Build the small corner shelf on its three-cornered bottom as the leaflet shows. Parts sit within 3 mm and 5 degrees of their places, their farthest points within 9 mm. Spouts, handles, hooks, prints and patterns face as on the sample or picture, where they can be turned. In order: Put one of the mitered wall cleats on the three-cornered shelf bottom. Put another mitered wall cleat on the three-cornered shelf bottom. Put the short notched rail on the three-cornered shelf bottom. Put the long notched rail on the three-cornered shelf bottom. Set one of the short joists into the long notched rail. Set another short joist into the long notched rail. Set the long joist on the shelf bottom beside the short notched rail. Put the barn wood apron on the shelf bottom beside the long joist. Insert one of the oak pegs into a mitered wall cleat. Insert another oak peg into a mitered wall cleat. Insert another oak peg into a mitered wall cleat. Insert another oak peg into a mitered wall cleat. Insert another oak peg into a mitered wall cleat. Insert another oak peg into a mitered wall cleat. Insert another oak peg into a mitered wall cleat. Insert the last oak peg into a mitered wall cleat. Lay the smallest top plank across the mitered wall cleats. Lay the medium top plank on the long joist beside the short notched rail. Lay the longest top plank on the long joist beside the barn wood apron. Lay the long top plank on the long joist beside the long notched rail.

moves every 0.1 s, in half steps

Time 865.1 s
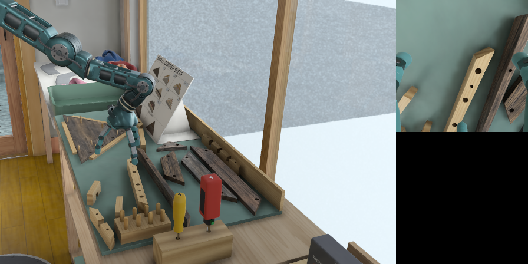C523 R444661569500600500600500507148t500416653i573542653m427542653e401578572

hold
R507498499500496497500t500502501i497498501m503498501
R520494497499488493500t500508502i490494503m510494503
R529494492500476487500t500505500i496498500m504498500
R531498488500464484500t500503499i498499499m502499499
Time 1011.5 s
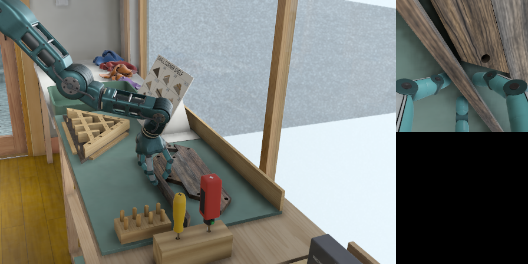C523 R474676553518598493579481442033t500475652i522512653m479512653e414596549

R501504502t500512500i489494500m511494500
R501500502t500503500i497499499m503498499
Rt500504498i494496496m506496496
Rt500507496i489493493m511494493
Rt500508496i488493494
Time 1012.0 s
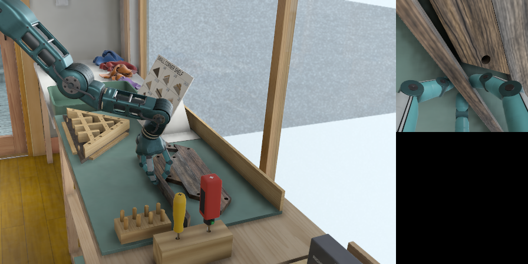C523 R474676553518598493579481442020t500482652i517510652m485509652e414596549

R500496500t500505497i491495495m508495496
R500482500
R497466505499500498500
R488456527499502496500
R472456555499504493500
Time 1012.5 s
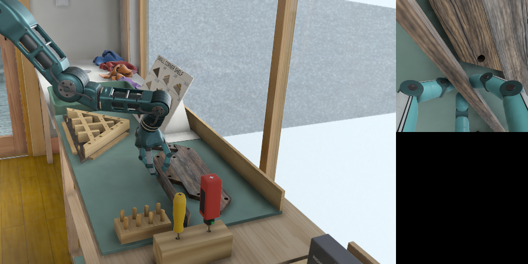C523 R472670557520598493578480441019t500483651i518510652m486508651e411599550

R447466585499506493500i490494495
R428480603501506492500t500505498i488493494m509495495
R418486609501506492500t500506497i487492493m510494494
R415484605t500507497i486492493
R413482600502502499500m510494494
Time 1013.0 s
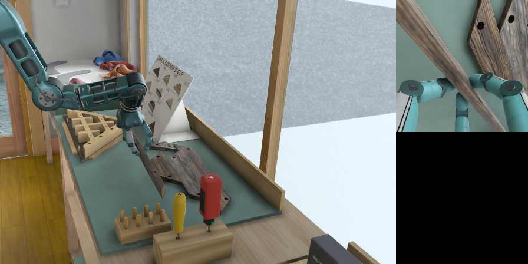C523 R454664582525596491574475438018t500484650i517510652m487508651e390610558

R411480596504502502500
R405482593502500506500
R400482589501498507500
R396486585496496508500
R393488584496496508500
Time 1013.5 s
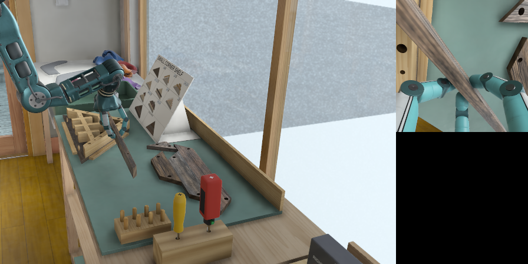C523 R428660606521597491576478439017t500484650i518510652m487507651e377613562

R395492583496496508500
R394494582495496507500
R394498582494496505500
R393500584494496505500
R396504588
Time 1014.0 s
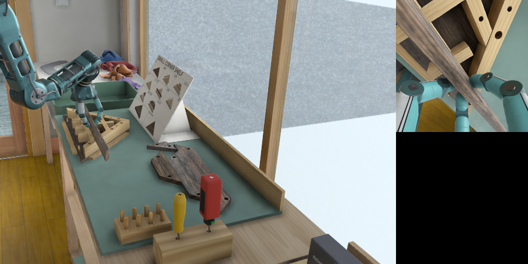C523 R403660624517598487579479442017t500484650i518510652m487507651e371613568

R399504588498498501500
R404504581498498501500
R415502573
R437500555
R459498538
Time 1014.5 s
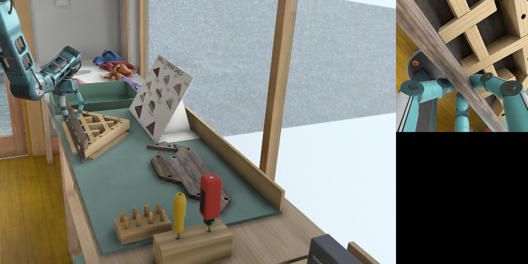C523 R379660644516598485579478443017t500484650i518510652m487507651e367611579

R479498519
hold
R501498502
hold
hold
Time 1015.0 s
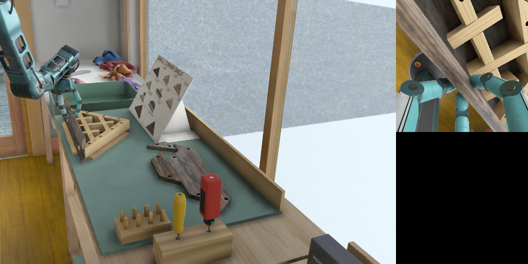C523 R377660646516598485579479443017t500484650i518510652m487507651e366610581

R499504498499502498500
R499508498498502497500
R498516497498504494500
R496522498498504494500
R499530498
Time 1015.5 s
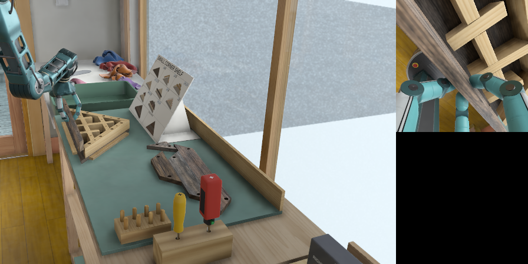C523 R377664646519597483577475442017t500484650i518510652m487507651e365610581

R503530500
R504530502
R503530500
R500530500
R500526500
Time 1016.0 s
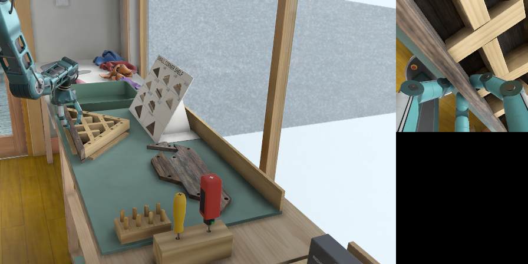C523 R377673646519597483577475441017t500484650i518510652m487507651e366610581

R500516500
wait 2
Rt500505498m509495495
Rt500502499i490494495m505497497
Rt500495501i498499499m497502500
Rt500491502i504502500m491505502
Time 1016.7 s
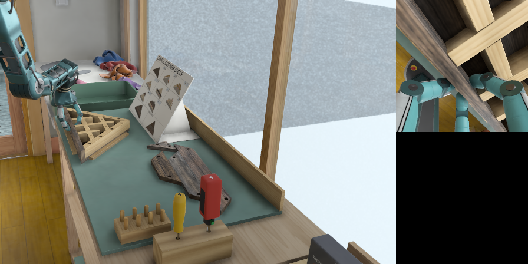C523 R377674646519597483577475441018t500484650i518510652m487507650e366610581

Rt500491502i504503500m491505502
R500502500t500492502i504503501m491505502
R500498500t500497501m496502501
R500482500t500500501m499501500
R503462498t500501500
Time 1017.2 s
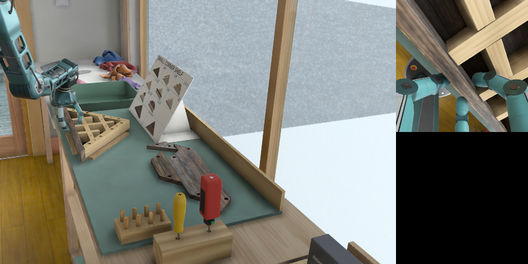C523 R377673646519597483577475441036t500474653i522513653m477513652e366610581

R516446482500510500500i500500499
R533442458501522502500t500502499i498499499m502499500
R554462427503536500500t500504499i495497499m504498499
R567484398504548502500t500502500i499499500m501499500
R572498382504554502500t500503499i497498499m503498499
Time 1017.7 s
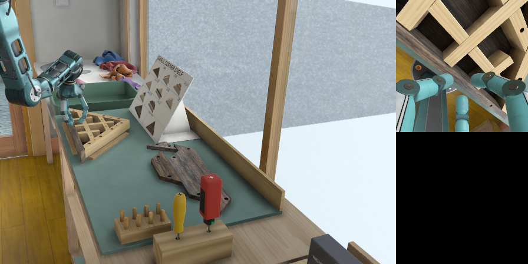C523 R387662632514597482562477425029t500477652i520511652m480512652e366614569

R568500380506556501500t500499501i501500501m500500501
R566502381504558499500
R568502383503558498500
R571502383502558496500
R571500383503558495500t500502499i499499499m501499499
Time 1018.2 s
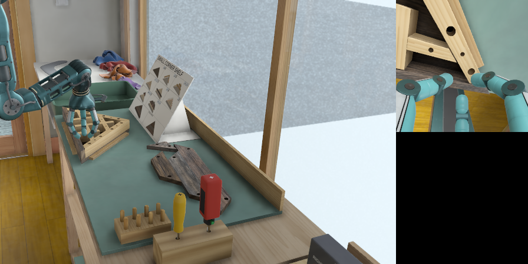C523 R404662602504598482517482403031t500476653i520512653m480512653e358616550

R569498381502560493500t500505498i495497498m505497498
R567498378501560494500t500502500i498499500m502499500
R564498378501562494500t500503499i496498499m504498499
R564496378503562495500t500499501i501501501m499501501
R564496378503562495500
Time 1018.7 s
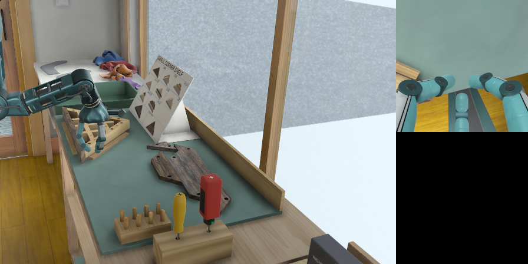C523 R420661571499599486464486408023t500480652i517510652m483510652e352616549

R566496377501560494500
R563498376501560494500
R561498375502560493500t500501500i499500500m501500500
R560496373503558495500t500504498i495497498m505497498
R557494373503558495500t500502500i498499500m501499500
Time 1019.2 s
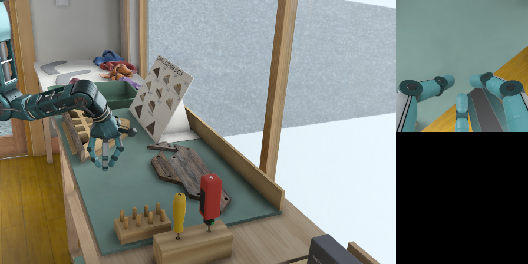C523 R436660540496600491422492438023t500480652i517510652m483510652e361616550

R557494373503558495500t500504498i496498498m504498498
R557496373503556495500t500499501i501501501m499501501
R556494371503556495500
R553494374504554492500
R548492380504550492500
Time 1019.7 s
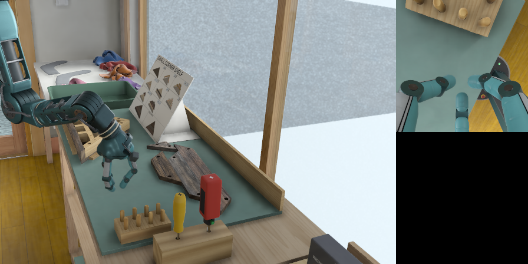C523 R449659508498600498401498483021t500481653i516509652m484509652e377613539

R541492394503546495500
R532492418500536497500
R523496446499524498500
R513498474500512500500
R504498492
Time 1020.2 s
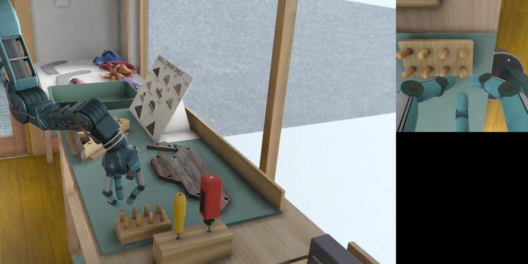C523 R456657490500600500401500510022t500480653i516509652m484509652e386609530

hold
hold
R500512500
R500522497
R499530498
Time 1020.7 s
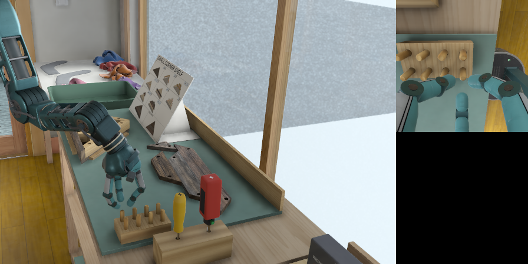C523 R457659489500600500401500511022t500480653i516509652m484509652e386609530

R499532498
R499528498
R500520500
R500510500499500498500
hold
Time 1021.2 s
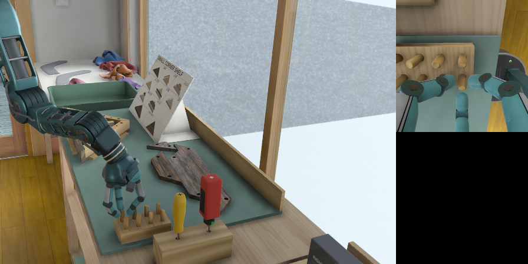C523 R456665489500600500401500511022t500480653i516509652m484509652e386609530

R500500500
Rt500503500i498499500m502499500
Rt500505500i496498500m504498500
Rt500506500i496497500m504497500
Rt500505500i495497500m505497500
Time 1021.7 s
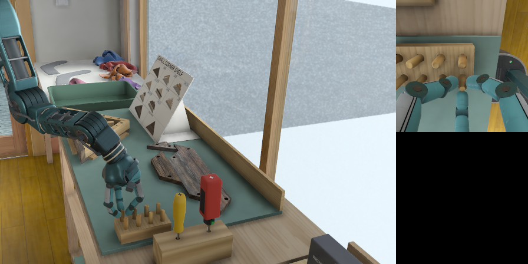C523 R456665489501600500401501511013t500486653i513508653m487507653e386609531

Rt500505500i495497500m505497500
Rt500505500i495497500m505497500
Rt500503499i496498498m504498498
Rt500509495i488493492m512493492
Rt500515491i480489486m520489486
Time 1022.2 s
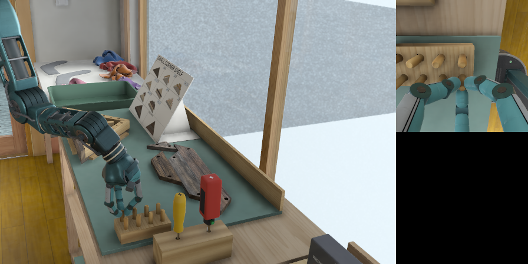C523 R456665489501600500401501511007t500489653i511506653m490506653e386609531

Rt500517489i478488484m522488484
Rt500516490i479488485m521488485
hold
hold
R500482500
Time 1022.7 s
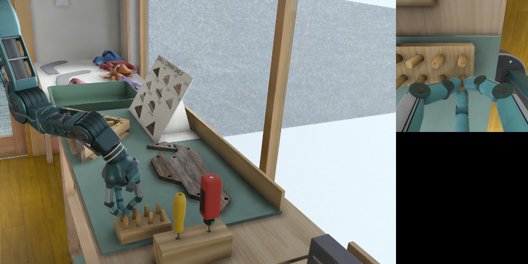C523 R456665489500600500401500511006t500490652i510506652m490506652e386609531

R501464502
R499448511500498500500
R494446528500492503500
R480462565500484503500
R467482600500476503500
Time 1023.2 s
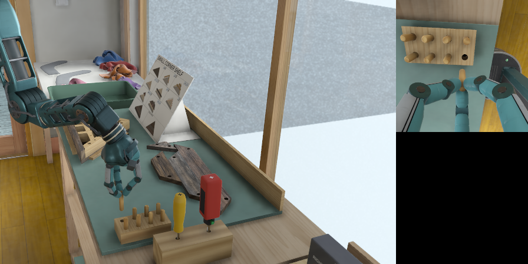C523 R454654498500600499400500503006t500490652i510506652m490506652e384610533

R456496624500470503500
R452500633501466504500
R449502632502466503500
R452502630501466502500
R452500630501466502500
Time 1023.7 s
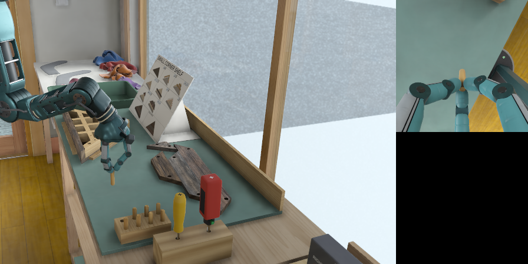C523 R442654531498600498403498474006t500490652i510506652m490506652e368616547

R451498631501466502500
R449496629504464502500
R449494629504464502500
R448496631504464502500
R447496629501464502500
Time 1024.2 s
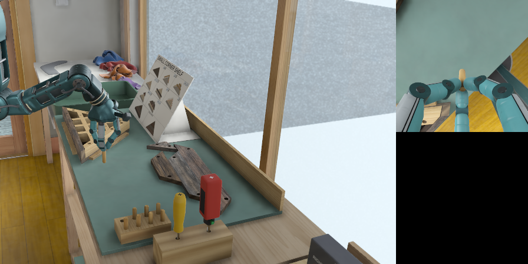C523 R429653565498600498416497445006t500490652i510506652m490506652e354616550

R445498627501464502500
R447498629503464500500
R445500630503462500500
R448498631502458499500
R448498631502458499500
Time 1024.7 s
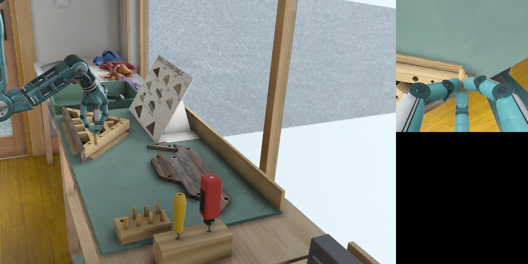C523 R415652597499600497440497420006t500490652i510506652m490506652e354616547

R449500632502458499500
R446500632502460499500
R446500632502462499500
R442500630503464500500
R439500630503466500500
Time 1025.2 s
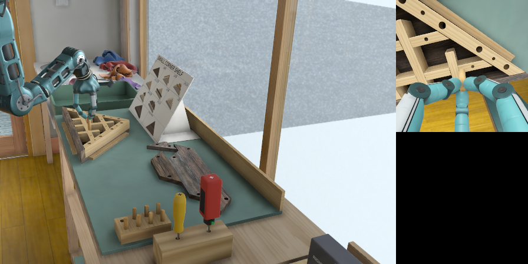C523 R400652630502600497470497405006t500490652i510506652m490506652e363616558

R438500628502468503500
R438500628502470503500
R438498628502472503500t500515492i479489486
R435494628502472503500
R434492626504472502500
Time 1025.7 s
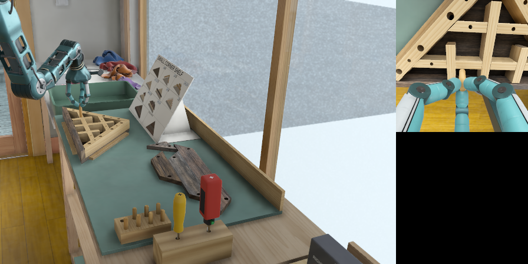C523 R386652658501600497493497400006t500490652i510506652m490506652e367610581

R434490623504474502500
R437492614504476502500
R443498602503478500500
R456510570503484500500
R472520542503490500500
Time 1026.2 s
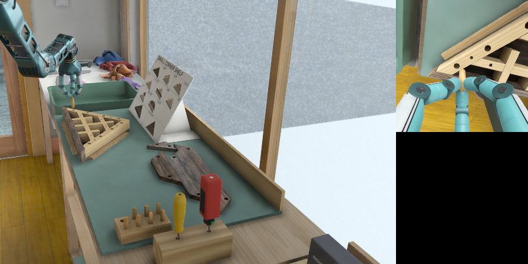C523 R370652685500600498514498401006t500490652i510506652m490506652e365598602

R489518519
hold
Ri479489485m522489485
hold
hold
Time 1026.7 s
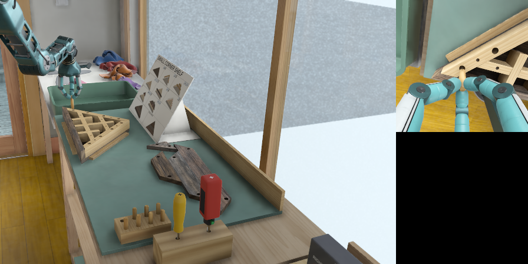C523 R369654687500600500515499401006t500490652i510506652m490506652e365597604

R503502500501500502500i479489485m522489485
R504502502503500500500i479489486m522489485
R504504502
R503506500
R502510499i479489486m522489485
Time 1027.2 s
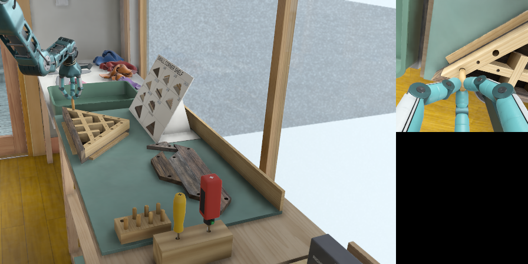C523 R370654687500600501515501401006t500490652i510506652m490506652e365597604

R500512500i479489486m522489485
R500510500i479489486m522489485
Ri479489486m522489485
Ri479489486m522489485
Ri479489486m522489485
R500502500t500518490i476487483m525487482
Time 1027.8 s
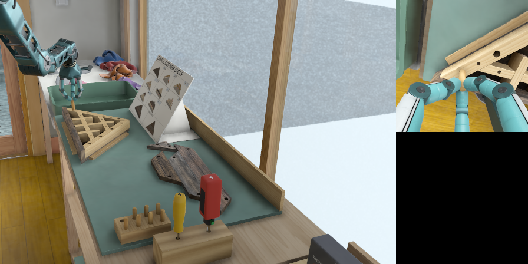C523 R370656687500600501515501401006t500490652i510506652m490506652e365597604

R499510498503500500500t500520488i473486480m528486479
R500518497t500520487i472485479m528485478
Ri472485479m528485478
R500510497i472485478m528485478
Rt500520488i472485479m528485479
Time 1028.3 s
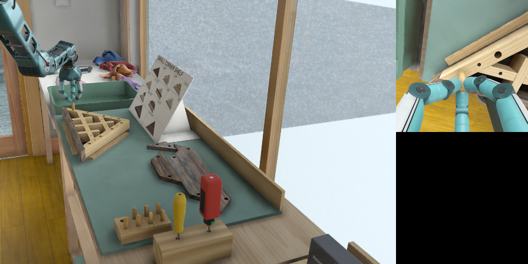C523 R370658687500600502515502401005t500490651i510506652m490506652e365598603

Ri472485479m528485479
R500508500i472486479m528485479
R499518498i472486478m528485478
R499528498i472486479m528486479
R500538497i472486479m528486478
R502542499i472486479m528486478
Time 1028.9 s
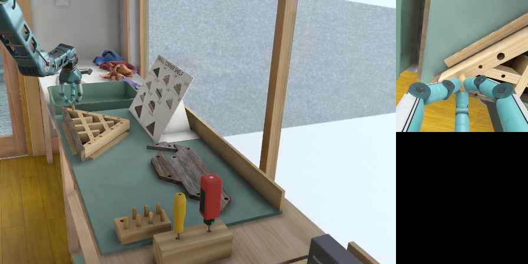C523 R370661687500600502515502401005t500490651i510506652m490506652e365598603

R500544497i472486479m528486478
R500540497i472486479m528486479
R500528497i472486479m528486479
Ri472486479m528486479
Ri472486479m528486479
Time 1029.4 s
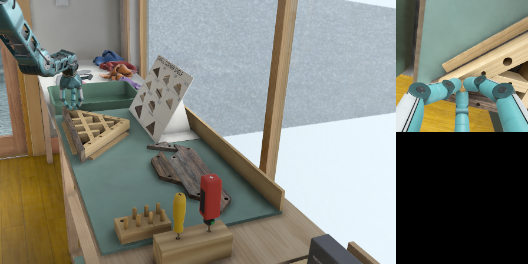C523 R370667687500600503515503401005t500490651i510506652m490506652e365597604

Ri472486479m528486479
Ri472486479m528486479
R500508497500500500500i472486479m528486479
R502500499t500515491i478489485m522489485
Rt500505497i492496496m508496496
